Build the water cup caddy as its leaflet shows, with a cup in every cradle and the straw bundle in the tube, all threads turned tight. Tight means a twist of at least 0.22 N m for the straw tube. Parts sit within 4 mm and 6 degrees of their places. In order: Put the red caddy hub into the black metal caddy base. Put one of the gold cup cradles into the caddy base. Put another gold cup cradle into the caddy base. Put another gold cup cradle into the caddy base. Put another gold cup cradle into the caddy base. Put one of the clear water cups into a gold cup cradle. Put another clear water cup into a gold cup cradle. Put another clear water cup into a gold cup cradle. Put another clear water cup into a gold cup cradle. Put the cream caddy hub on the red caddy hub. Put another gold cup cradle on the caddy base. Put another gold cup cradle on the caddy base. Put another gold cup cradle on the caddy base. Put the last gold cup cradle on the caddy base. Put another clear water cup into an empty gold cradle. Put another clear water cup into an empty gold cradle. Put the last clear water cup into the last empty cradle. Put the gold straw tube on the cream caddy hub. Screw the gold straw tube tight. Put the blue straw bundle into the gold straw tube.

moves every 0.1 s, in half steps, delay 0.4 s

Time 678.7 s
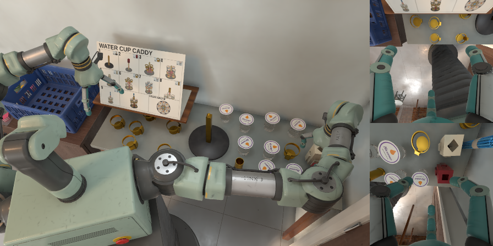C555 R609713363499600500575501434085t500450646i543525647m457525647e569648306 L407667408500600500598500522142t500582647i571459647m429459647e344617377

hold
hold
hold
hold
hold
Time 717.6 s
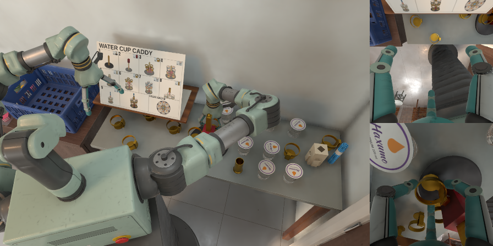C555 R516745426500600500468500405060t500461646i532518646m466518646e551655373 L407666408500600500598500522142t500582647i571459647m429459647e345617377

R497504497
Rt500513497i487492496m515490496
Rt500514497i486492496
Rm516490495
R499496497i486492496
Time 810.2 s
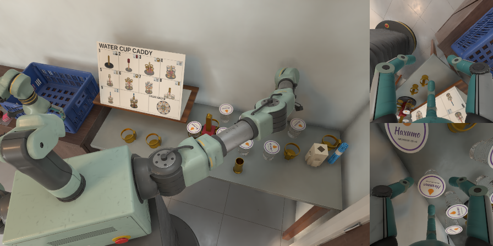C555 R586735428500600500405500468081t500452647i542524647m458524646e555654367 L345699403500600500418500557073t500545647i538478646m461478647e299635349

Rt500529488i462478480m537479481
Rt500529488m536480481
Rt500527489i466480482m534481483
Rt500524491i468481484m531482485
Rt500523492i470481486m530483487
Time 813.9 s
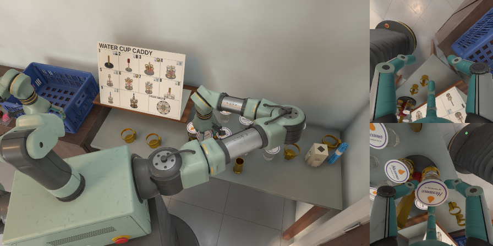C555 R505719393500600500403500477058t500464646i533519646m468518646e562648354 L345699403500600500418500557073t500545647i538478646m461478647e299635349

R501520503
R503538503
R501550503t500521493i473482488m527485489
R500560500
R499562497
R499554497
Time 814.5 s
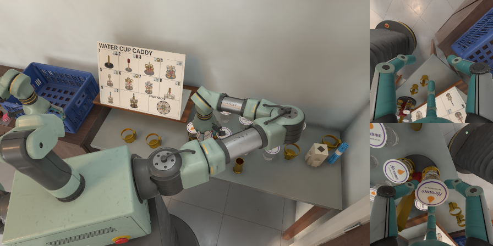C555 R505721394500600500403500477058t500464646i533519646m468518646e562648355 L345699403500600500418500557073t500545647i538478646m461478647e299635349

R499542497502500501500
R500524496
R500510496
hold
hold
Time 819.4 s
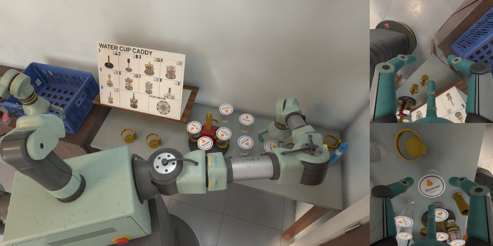C555 R578734389500600500417500444081t500452647i542524646m458525647e569648324 L345699403500600500418500557073t500545647i538478646m461478647e299636349

Rt500520494i475485491m525485490
Rt500531487i462478479m538478479
hold
Rt500527490i466481483m534481483
Rt500524491i469483485m531483485
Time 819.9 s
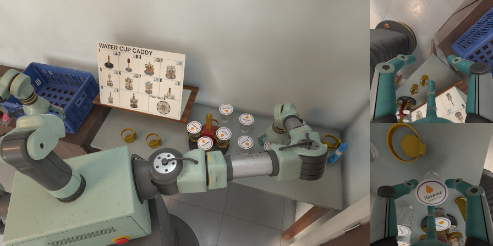C555 R578741389500600500417500444063t500461647i535520646m465520647e569649327 L345699403500600500418500557073t500545647i538478646m461478647e299636349

Rt500522492i470483487m529484487
Rt500521493i472484488m528484488
Rt500520494i472485489m527485489
Ri473485489
Rm526486489
R498494499t500519494i474486490m526486490
R498476499
R496450500502498501500
R487410505502494501500
R475380513500488500500e502490477
R452364529500482500500
R431366546500476500500m525487490
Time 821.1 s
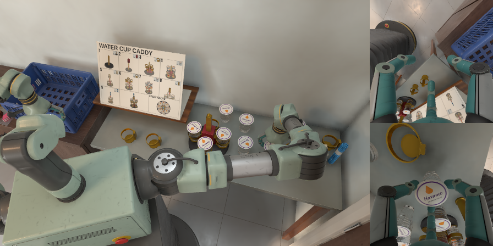C555 R578741389500600500417500444058t500464646i533518646m468518646e569649327 L345699403500600500418500557073t500545647i538478646m461478647e299636349

R406386563500470500500
R389410575500466500500
R377436583498462499500
R371454587500458500500
R366474589499456502500
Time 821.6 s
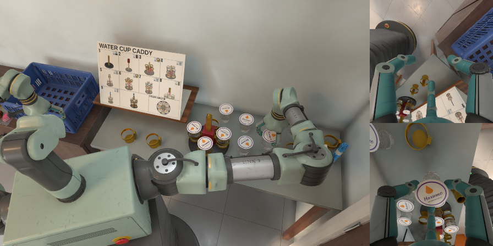C555 R572720393500600501422500437058t500464646i533518646m468518646e569646324 L345699402500600500418500557073t500545647i538478646m461478647e299636349

R364488588499456502500
R363504585500456500500e454504631
R365518581500458500500e447504627
R370534569502464501500
R384548553502470501500
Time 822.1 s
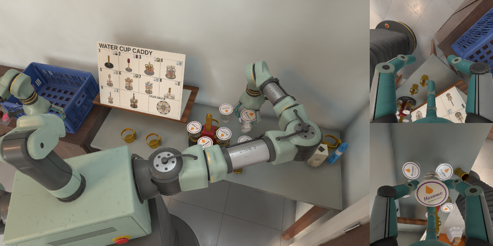C555 R551708408500600500439500421058t500464646i532519646m468518646e567645342 L345699403500600500418500557073t500545647i538478646m461478647e299636349

R413552527502480501500
R446550504
R473534492
R489518491500498500500
hold
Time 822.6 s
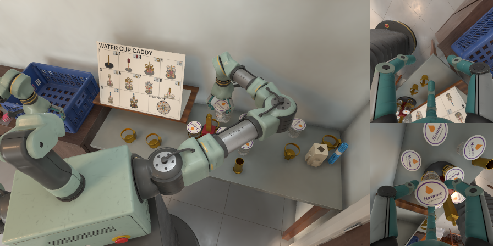C555 R522712427500600500466500406058t500464646i532519646m468518646e557647365 L345699403500600500418500557073t500545647i538478646m461478647e299635349

hold
hold
hold
R498506495
R499518493
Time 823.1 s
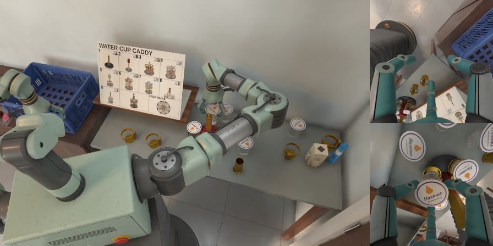C555 R516720427500600500471500404058t500464646i533519646m468518646e554649369 L345699403500600500418500557073t500545647i538478646m461478647e299635349

R499536493
R501550494
R500560496
R499562497
R499554497
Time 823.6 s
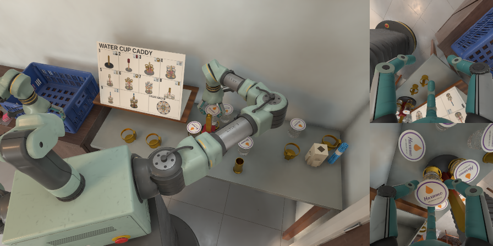C555 R515721427500600500471500404058t500464646i533519646m468518646e554650369 L345699403500600500418500557073t500545647i538478646m461478647e299635349

R499542497
R497524497502500501500
hold
hold
hold
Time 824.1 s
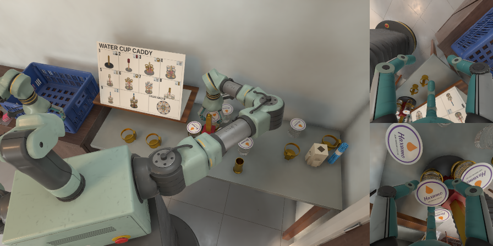C555 R515732427500600499471499404058t500464646i533519646m468518646e553654370 L345699403500600500418500557073t500545647i538478646m461478647e299635349

R499496497
hold
R499498497t500509497i486493496m513494496
Rt500499500i499500500m501500500
Rt500499500i501501500m499501500
Rt500498500i502501500m498501500
Rt500497500i503502500m497502500
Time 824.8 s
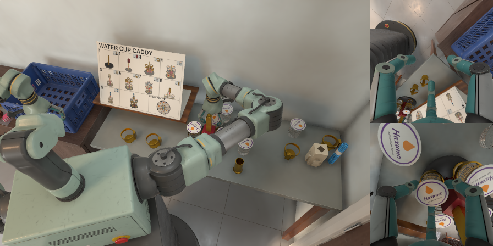C555 R515737427500600500471500404059t500463646i533519646m467519646e553656370 L345699403500600500418500557073t500545647i538478646m461478647e299635349

Rt500495500i504503500m496503500
Rt500494500
Rt500496501
Ri501501501
hold
R499486497m499500501
R499468497
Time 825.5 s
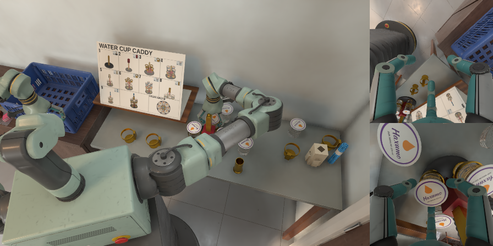C555 R515737427500600500471500404071t500457646i537522646m463522646e553656370 L345699403500600500418500557073t500545647i538478646m461478647e299635349

R499444497
R499424497
R495398496t500496500i504502500m497502500
R487374494
R475354491
R463348485e492448514 Le503500503
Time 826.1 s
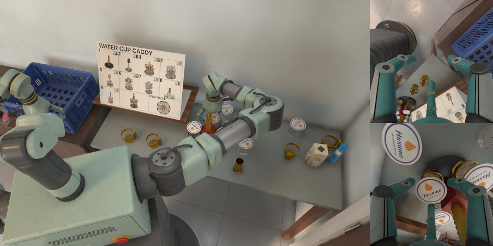C555 R515733427500600500471500404074t500455647i539523647m461522647e553654370 L345699403500600500418500557073t500545647i538478646m461478647e299635349

R444352479
R418364472
R396384464
R374406458
R359428452
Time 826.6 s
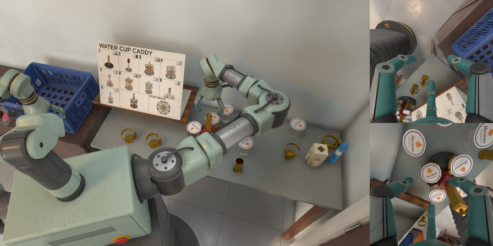C555 R513709426499600501471500404081t500451647i542525647m458524647e555647369 L345699403500600500418500557073t500545647i538478646m461478647e299635349

R350444448498500499500
R347460446
R345472445
R347482446
R352490449
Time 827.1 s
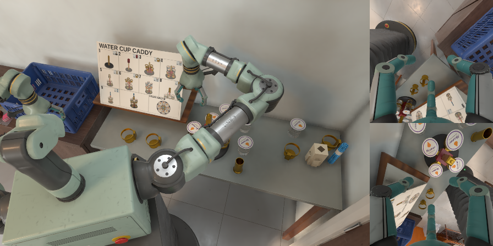C555 R495688421500600501471501404082t500451647i542525647m458524647e548638378 L345699403500600500418500557073t500545647i538478646m461478647e299635349

R371496455
R398500463
R433500474
R465500484
hold
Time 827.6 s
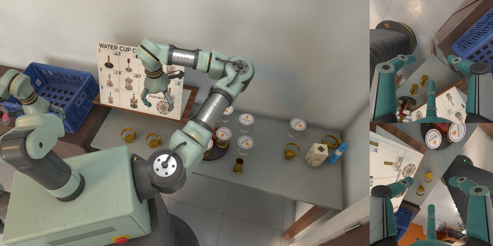C555 R461681410501600500471500404082t500451647i542525647m458524647e528635395 L345699403500600500418500557073t500545647i538478646m461478647e299635349

hold
R501498498
hold
hold
hold
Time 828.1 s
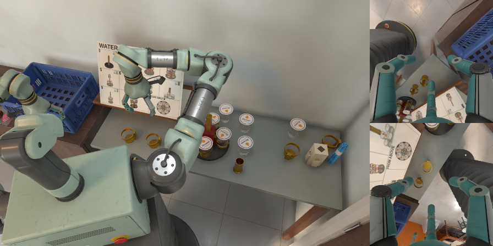C555 R447681405500600500471500404082t500451647i542525647m458524647e515636402 L344699403500600500418500557073t500545647i538478646m461478647e299635349

hold
hold
R503498497
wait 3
B500500499
B504497491
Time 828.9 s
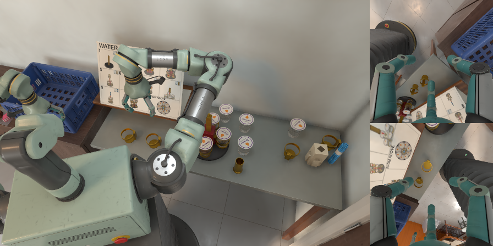C555 R447681405500600500471500404082t500451647i542525647m458524647e515636402 L345699403500600500418500557073t500545647i538478646m461478647e299635349

B510492475
B517486457
B522482444
B525479436
B526478433
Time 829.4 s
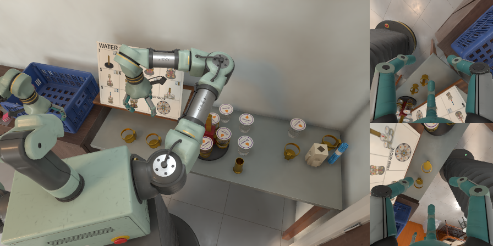C555 R449681405500600500469500405082t500451647i542525647m458524647e517636402 L346699405501600500419500558073t500545647i538478646m461478647e300635351

B524479436
B521482445
B516487458
B509492475
hold
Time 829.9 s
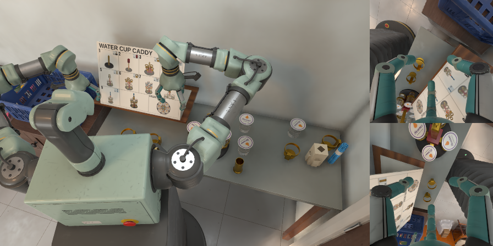C555 R477682413500600499451499413082t500451647i542525647m458524647e544636394 L377699432500600499431501573073t500545647i538478646m461478647e321635388

hold
hold
hold
hold
hold
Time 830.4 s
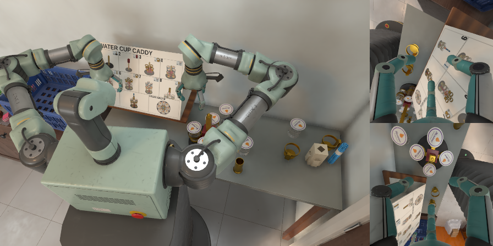C555 R496681413500600500441500420082t500451647i542525647m458524647e560636386 L399699444500600500441500581073t500545647i538478646m461478647e337635409

hold
hold
hold
hold
hold
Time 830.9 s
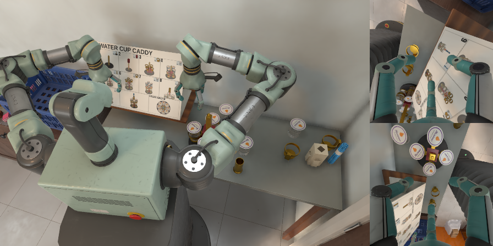C555 R496681413500600500441500420082t500451647i542525647m458524647e559636386 L399699445500600500441500581073t500545647i538478646m461478647e338635409

hold
hold
R522500495t500501500
R547504493500498500500
R588510489500496500500
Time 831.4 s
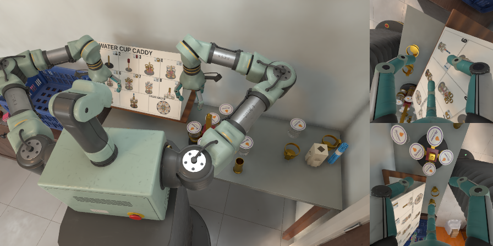C555 R496681413500600500441500419082t500451647i542525647m458524647e559636386 L398699444500600500441500581073t500545647i538478646m461478647e337635409

R623516485
R651522482500494500500
R664526482500492500500
R670530482500492500500
R671532481501490498500
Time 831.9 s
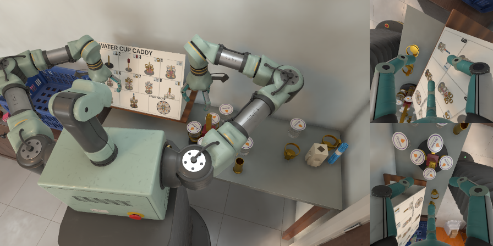C555 R504683412500600500442500419081t500452647i542525647m458524647e564636382 L398699444500600500441500581073t500545647i538478646m461478647e337635409

R669534480501490498500
R668536477501490498500
R669538475501490498500
R667540475501490498500
R667540470501488498500
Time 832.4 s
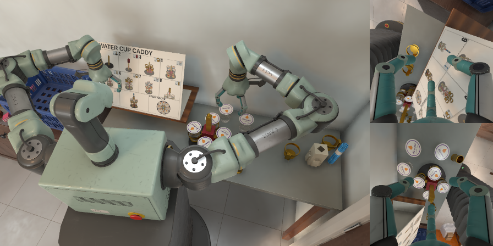C555 R537689409499600500446499416081t500452647i542525647m458524647e580639357 L399699444500600500441500581073t500545647i538478646m461478647e337635409

R663542468501488498500
R663544464501488498500
R660546460501490498500
R660550456501490498500
R657554453501490498500
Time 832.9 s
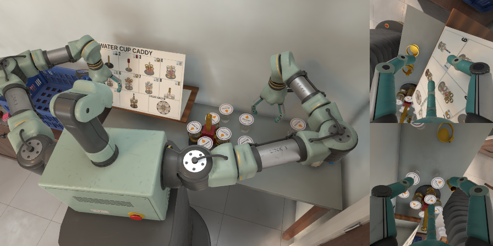C555 R571697404499600500453499412081t500452647i542525647m458524647e586643336 L399699444500600500441500581073t500545647i538478646m461478647e337635409

R654562451501492498500
R646570449501492498500
R631584454501492498500
R610594460
R575590470
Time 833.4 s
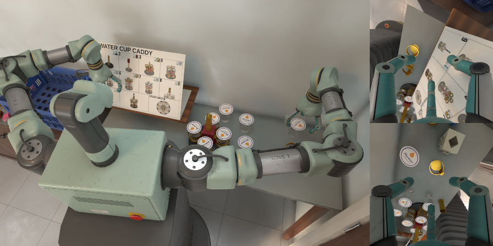C555 R601706397499600500459499409081t500452647i542525647m458524647e587645327 L399699444500600500441500581073t500545647i538478646m461478647e338635409

R543576482
R517548492
hold
hold
hold
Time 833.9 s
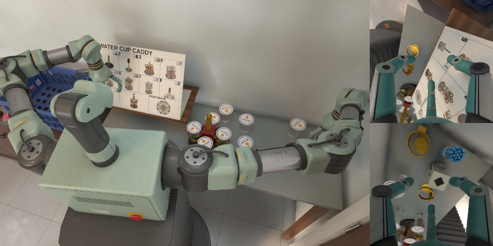C555 R628726387499600500463499407081t500452647i542525647m458524647e587650332 L399699444500600500441500581073t500545647i538478646m461478647e337635409

hold
hold
hold
R494496499
hold
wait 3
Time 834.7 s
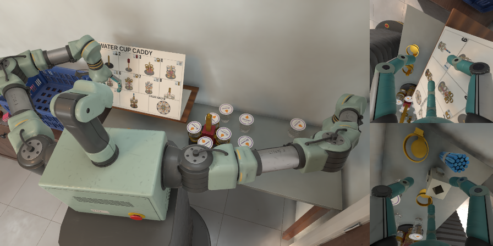C555 R629730387500600500463500407081t500452647i542525647m458524647e586652334 L399699444500600500441500581073t500545647i538478646m461478647e337635409

R499504497
R500514496
R500528496501500498500
R499536497t500504500i496498500m504498500e495508520
R499536497t500512500i490494500m510494500e496514523
R499528497t500512500i490494500m510494500e496510523
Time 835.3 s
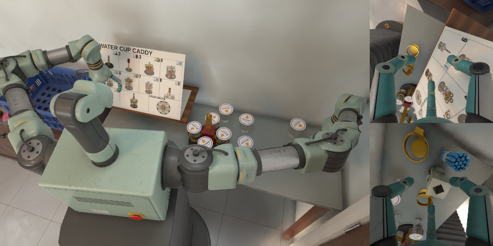C555 R629731387500600500463500407081t500452647i542525647m458524647e587652334 L399699444500600500441500581073t500545647i538478646m461478647e337635409

R499516497t500507500i490494500m509495500e496512514
R497506497t500509498i489494497m511494497e498504510
Rt500519493i476486490m525486490e499504508
Rt500528487i464480480m537480480
Rt500519491i467484483m533484483
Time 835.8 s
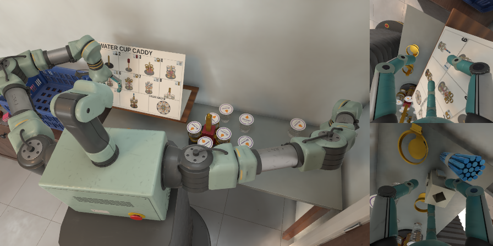C555 R629738387500600500463500407061t500463647i534520647m466519647e586654336 L399699444500600500441500581073t500545647i538478646m461478647e337635409

Rt500486506i499504502m502507502
Rt500482507i499505502m502509502
Rt500481506i498506502m503510502
Rt500494502i496506501m503506501
Rt500502499i494505500m505504500
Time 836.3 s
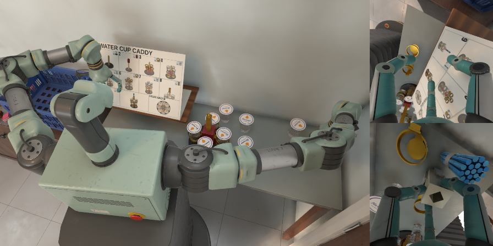C555 R630739387500600500463500407041t500480641i531511645m469509645e586654336 L399699444500600500441500581073t500545647i538478646m461478647e337635409

Rt500504499i493505500
Ri493504499m506502499
Rt500501500i492502499m507500499
R496482498
R495458498500502500500i492500499m508499499
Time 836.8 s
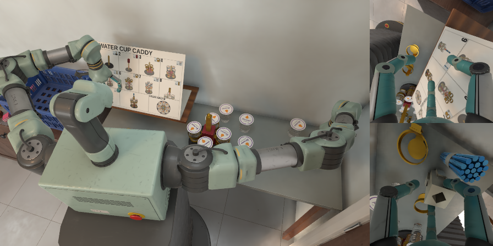C555 R629738387500600500463500407057t500465647i533518648m468519648e586654336 L399699444500600500441500581073t500545647i538478646m461478647e337635409

R487420501500506500500i491499498m509498498
R476386505500510500500i491497498m510497498
R454364510500514500500i490496497
R430356514500518500500m511496497
R405362521500522500500i489496497m511496497
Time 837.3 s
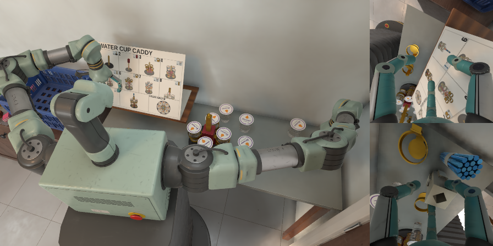C555 R629737387500600500463500407058t500466647i532521648m467520648e586653336 L399699444500600500441500581073t500545647i538478646m461478647e337635409

R387372526500524500500i489496497m512496497
R372386530500526500500i488496497
R363398532497528501500m513497497
R355410534497530501500i487496496
R350418536499532502500i486496496m513497496
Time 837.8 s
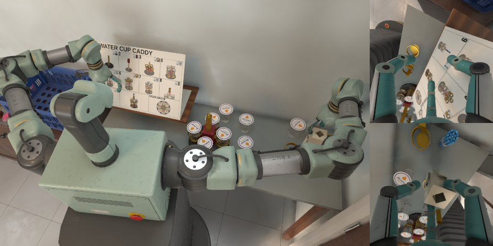C555 R618710390501600501452501412056t500466647i532519647m468518647e588646326 L399699444500600500441500581073t500545647i538478646m461478647e337635409

R346424536499532502500m514497496
R343430537499532502500i486497496
R343434537499532502500i485497496m515498496e487472578
R342440539499534502500
R340446538499534502500i484497496m516499496
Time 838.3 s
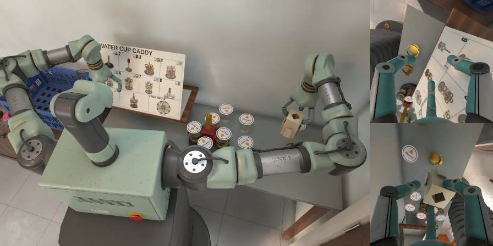C555 R590691398501600500435501424054t500466647i532517647m468516647e587643326 L399699444500600500441500581073t500545647i538478646m461478647e337635409

R339454537499534502500
R336460538499534502500i483497496
R335466540499532502500m517499495
R335474540499530502500i482498495
R335480540500530500500m518499495
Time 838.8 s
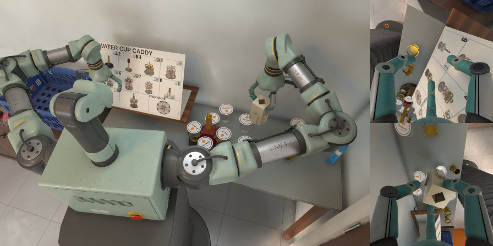C555 R562680405501600500421501439054t500466647i532517647m468516647e585638341 L399699444500600500441500581073t500545647i538478646m461478647e338635409

R341488536500528500500i481498495
R351496534500524500500
R382506524501520503500i480497495m519499495
R420516512501516503500
R457516503i479497494m520499494
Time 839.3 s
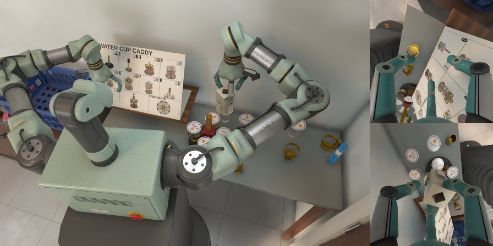C555 R530674414501600500409501458054t500466647i532517647m469517647e575635365 L399699444500600500441500581073t500545647i538478646m461478647e338635409

Rm520498494
hold
Ri478497494
Rm521498494
Ri477496493
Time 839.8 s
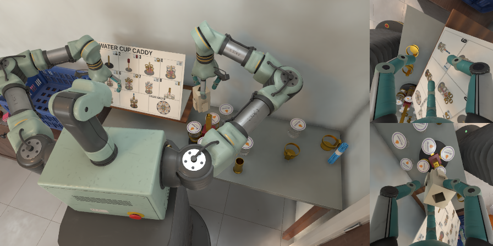C555 R507676419501600500404500471054t500466647i532517647m469517647e563637382 L398699444500600500441500581073t500545647i538478646m461478647e337635409

R502496496
R509496491i476496493m522498494
R517498481500498500500m522498493
R528498471500494500500i476496492m523498493
R536500464499490502500i475496492
R539504463497488503500
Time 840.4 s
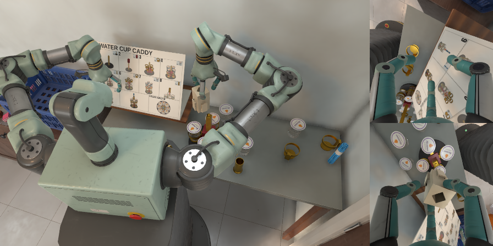C555 R507676419500600500404500471054t500466647i532517647m469517647e563638383 L398699444500600500441500581073t500545647i538478646m461478647e337635409

R534510469497488503500m524498493
R521516479i474496492
R509516489i474495491m525497492
R502510495500498500500
Ri473495491
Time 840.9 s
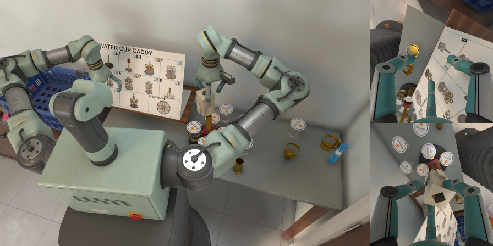C555 R512677414500600499406499467054t500466647i531517647m469517647e568638377 L399699444500600500441500581073t500545647i538478646m461478647e337635409

hold
Rm526497492
Ri472495490m526497491
Rm527497491
R499500497
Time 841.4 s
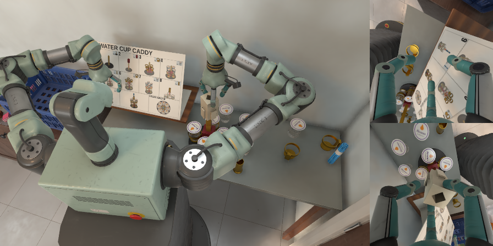C555 R515680412499600498407498463054t500466647i531517647m469517647e571640374 L399699444500600500441500581073t500545647i538478646m461478647e337635409

R498506499i471495490
R497510497m528497491
R497512497i471495489
R497512497m528497490
R499512497i470495489m529497490
R499512497
R499512497
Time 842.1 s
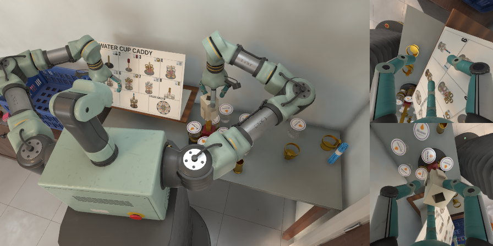C555 R515681412499600498407498463054t500466647i531517647m469517647e571641374 L399699444500600500441500581073t500545647i538478646m461478647e337635409

R499510497m530496490
R499506497i469495488m530496489
R499502497
Rm531496489
hold
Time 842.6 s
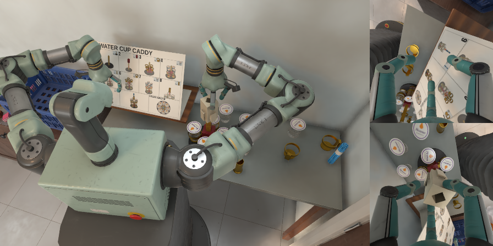C555 R514684412499600498407498463054t500466647i531517647m469517647e571643374 L399699444500600500441500581073t500545647i538478646m461478647e337635409

Ri468495488
Rm532496488
R499502497i468495487
R499512497
R499526497i467494487m533496488
R499542497
R499554497m533496487
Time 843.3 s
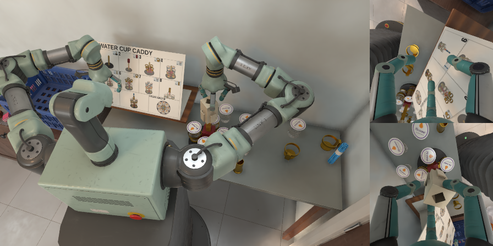C555 R514685412499600498407498463054t500466647i531517647m469517647e571644374 L399699444500600500441500581073t500545647i538478646m461478647e337635409

R499562497i466495487
R501564498m534496487
R502564496i466494486
R500558496m534495487
R499548497m535495486
